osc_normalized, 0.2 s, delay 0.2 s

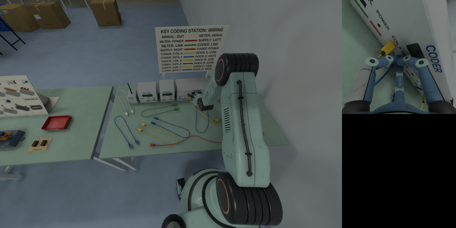R 628 -122 52, 78 -7 -62, 21 -91 37, 5, tips 0 -13 146, 2 1 139, -13 10 147. Base. Head -11 56. Camera 39 196 767, 54 -11 -83, -19 -98 0

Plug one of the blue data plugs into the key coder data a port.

[0.000, 0.000, -0.003, 0.000, 0.000, 0.000, 0.69, 0.000, -0.042, 0.002, 0.055, 0.029, 0.019, -0.028, 0.010, -0.004, 0.000, 0.000, 0.000, 0.000, 0.000]
